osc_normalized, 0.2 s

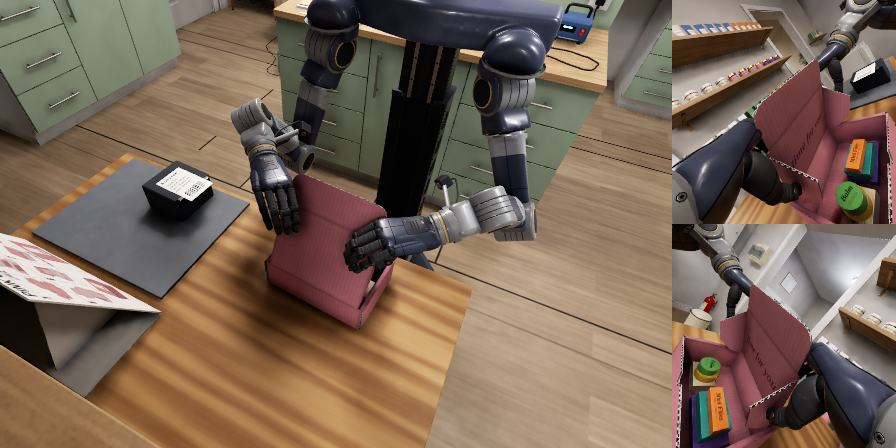R 514 -83 1021, 36 39 -85, 58 62 53, 58, tips 15 10 125, 21 83 126, 4 83 126, -13 83 122, -28 86 109. L 527 93 1021, 32 -43 -85, -50 68 -53, 58, tips 15 -10 125, 21 -83 126, 4 -83 125, -13 -84 121, -28 -86 109. Base. Camera 972 226 1609, -62 -28 -73, -44 90 4

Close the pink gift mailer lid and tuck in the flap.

[0.000, 0.000, 0.000, 0.000, 0.000, 0.000, -0.19, 0.000, 0.000, 0.000, 0.000, 0.000, 0.000, 0.000, 0.000, 0.000, 0.000, 0.000, 0.000, 0.000, 0.000, 0.000, 0.000, 0.004, -0.002, 0.001, 0.003, -0.003, -0.19, 0.007, 0.001, 0.003, 0.000, 0.000, 0.000, 0.000, 0.000, 0.000, 0.000, 0.000, 0.000, 0.000, 0.000, 0.000, 0.000, 0.000, 0.000]
